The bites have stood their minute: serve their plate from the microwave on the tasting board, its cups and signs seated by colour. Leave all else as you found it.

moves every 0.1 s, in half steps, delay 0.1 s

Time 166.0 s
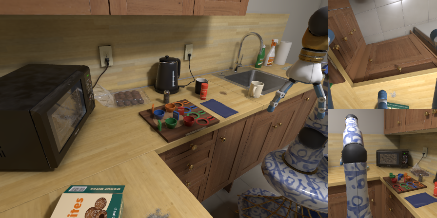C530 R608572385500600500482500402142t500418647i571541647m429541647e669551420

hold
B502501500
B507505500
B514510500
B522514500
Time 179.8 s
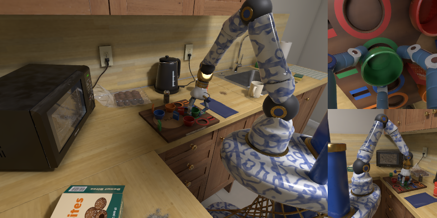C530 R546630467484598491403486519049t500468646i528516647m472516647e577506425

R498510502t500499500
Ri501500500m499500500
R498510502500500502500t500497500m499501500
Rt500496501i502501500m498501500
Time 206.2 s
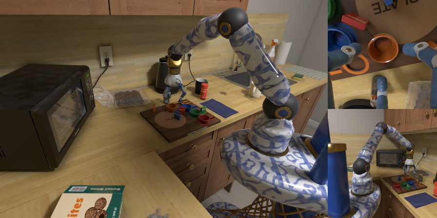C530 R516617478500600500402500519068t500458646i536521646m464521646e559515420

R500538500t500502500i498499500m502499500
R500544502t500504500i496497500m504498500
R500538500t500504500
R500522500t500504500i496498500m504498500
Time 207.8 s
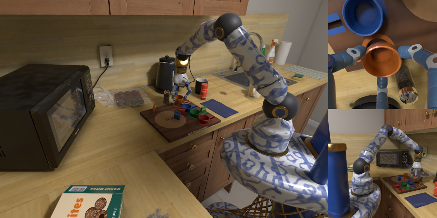C530 R528622496500600499402500519051t500466646i529517646m471517646e559520432

R505520505
R502506500
hold
hold
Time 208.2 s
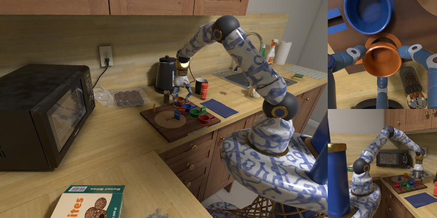C530 R528625497500600500402500519051t500466646i529517646m471517646e558522433

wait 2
R500502500
R498506500
R498510498i486490495
R498512498
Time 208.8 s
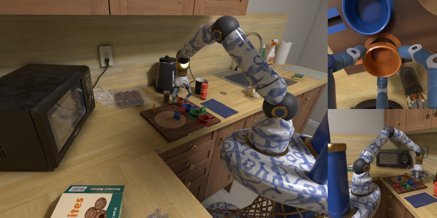C530 R528626497500600500402500519051t500466646i529517646m471517646e558522433

R500512500
R500512500t500509498i489493497m510494497
R500508500t500503499i496498499m503498499
R500504500t500499500i500501500m499500500
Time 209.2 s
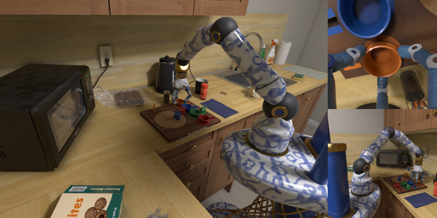C530 R528629497500600500402500519052t500465646i529517646m471517646e557523434

Rt500499500i501501500m499501500
Rt500498500i501501500m499501500
Rt500498500i502501500m498501500
Rt500498500
R500496500t500499500i502501500m498501500
R500476500t500499500i502501500m498501500
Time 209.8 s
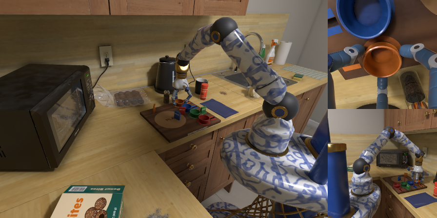C530 R528629497500600500402500519058t500462646i532519646m468518646e557523434

R496456497t500502500i498498500m502499500
R481448484500498498500t500507500i493495500m507496500
R458448472501496496500t500511500i490494500m509495500
R437468458499494496500t500511500i490494500m509495500
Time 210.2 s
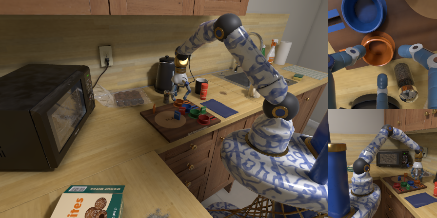C530 R525620494500600500402500518051t500466646i529516646m471517646e559520431

R424490449499494496500t500502500i499500500m501500500
R418500446499494496500t500503499i494497498m505497499
R418500446499492496500t500501500i498499500m501499500e462526473
R420500447499492496500t500503501i497498501m503498501
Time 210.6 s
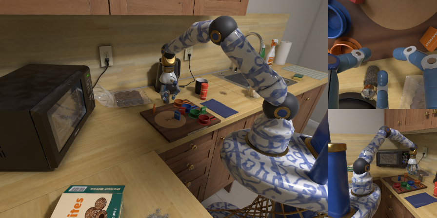C530 R508617483504600500401504513036t500473646i522513646m477513646e554522425

R424502449499494496500t500503501m502499501
R440500460498496498500t500501500i499499500m501499500
R458500472500496500500t500506498i491495496m508495497
R479500484t500501500i499500500m502499500
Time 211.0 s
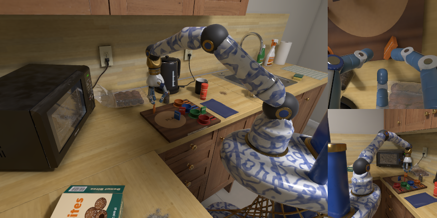C530 R493617472507600500401507509028t500477646i518511646m480511646e545529420

R493500495t500504499i495497498m505497498
Rt500499501i504502501m498501501
hold
R500502500t500498501
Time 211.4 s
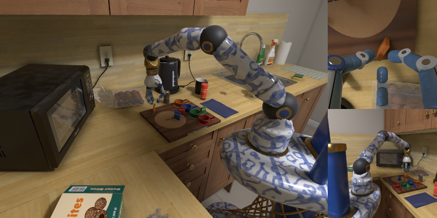C530 R492617472507600500401507508024t500479646i517510645m483510645e545529420

R500516500500498500500
R500532500t500502500i499500501m501499501
R500536500500498500500t500508500i494497501m506497501
R500532500t500511500i491495500m510495500
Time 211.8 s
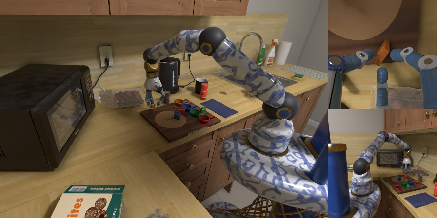C530 R492623472507600500400507507024t500481647i518511647m483510647e544531420

R502518500t500502499i497498499m503498499
R500506500t500507497i490494495m510494495
Rt500513493i485490491m515490490
Rt500517491i481488488m519488487
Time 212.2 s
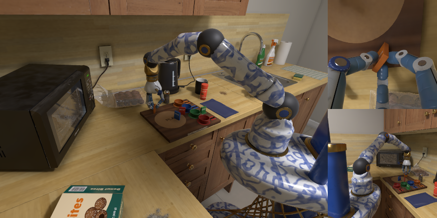C530 R492625472507600500400507507007t500486646i508507644m493506644e543532421

Rt500517491i487490491m513489490
Ri489490492m511489492
R500486500t500517491i490490492
R502462500m511488492
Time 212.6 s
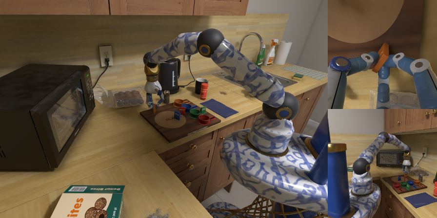C530 R492625472507600500400507507004t500486646i506506643m494506643e543532421

R518452512498508500500
R545458531496524501500i491488492m510488491
R566472549493534503500
R579488555493540505500m509487491
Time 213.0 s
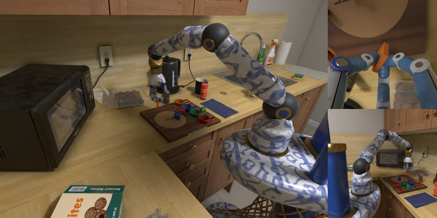C530 R501615478505600496403506522004t500486646i506506643m495506644e549526423

R583498556493544505500t500516491i487490490m513490489
R585500558493544503500e523490531
R585500558493542503500e522496533
R583500558493544503500m513489490e526498537
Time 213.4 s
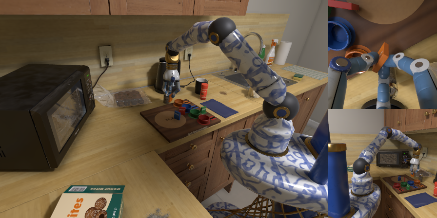C530 R519615491500600490415505553004t500486646i506506643m495506643e555523430

R585498558493544503500e527500540
R585500556493542503500t500516492
R574508550493538503500
R556520539495530503500
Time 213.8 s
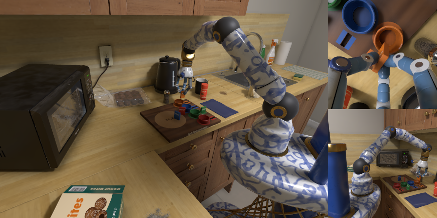C530 R536616503493599486436507577004t500486646i506506643m495506643e561523439

R536530525498518502500
R514538511
R502532502
R500516498
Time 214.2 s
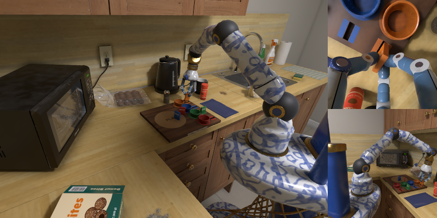C530 R541623507491598485442507581004t500487646i506506643m495506643e562527444

hold
hold
R500498500500502500500
hold
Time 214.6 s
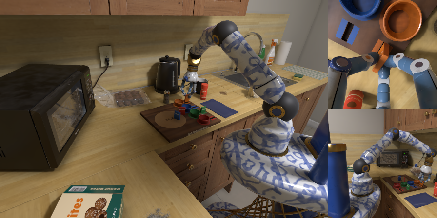C530 R541623506491599485443507582004t500487646i506506643m495506643e562527444

R500500500500500500500
R500502500
R500506502
R500508502
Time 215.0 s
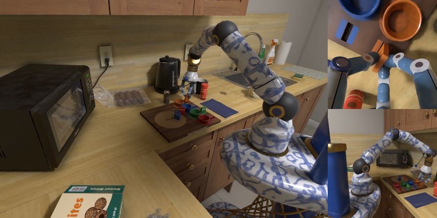C530 R541624507491599485443507582004t500487646i506506643m495506643e562527444

R500510502
R504508503
R509504506
R507502505503500496500
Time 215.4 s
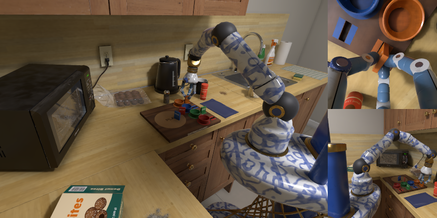C530 R542626507491599485443507582004t500487646i506506643m495506643e561528445

R498504500508500489500
R493508495511500484500
R491510494512500482500
R492508497508500487500t500514493i489491492m511491492
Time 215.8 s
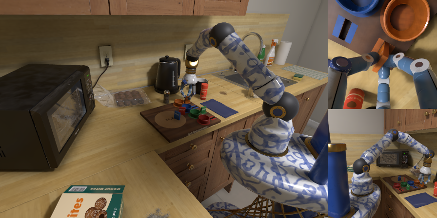C530 R541627507501600492443507582004t500486646i506506643m495506643e557529441

R496504497t500506496i498496497m502496497
R498504500502500498500t500497500i508502502m491502502
Rt500493501i511504504m488504504
R500502500t500493501i512504504m487504504
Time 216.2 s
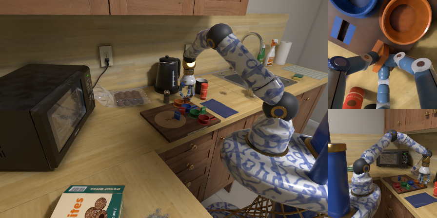C530 R541628507504600495444507582014t500483646i512508645m489508645e555529439

hold
Rt500499500i503501500m497501500
R500484500
R500458500t500501500i499500500m501500500
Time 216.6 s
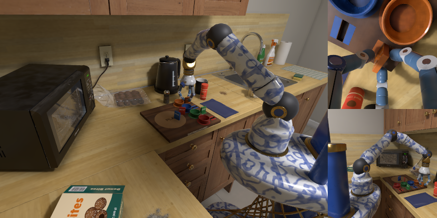C530 R541627507504600495444507582026t500479647i519510646m482510646e556528439

R495448485500512500500t500499500i501501500m499501500
R485454459498532500500
R477470437498548500500e490474443
R474486422500558500500e486476434
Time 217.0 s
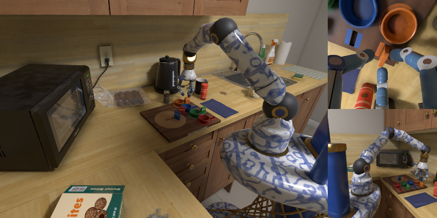C530 R538617499502600494463507593028t500478647i519511646m481511647e556522431

R471496417500562500500
R471500415498564500500
R471500415498564500500
R471500415498566500500
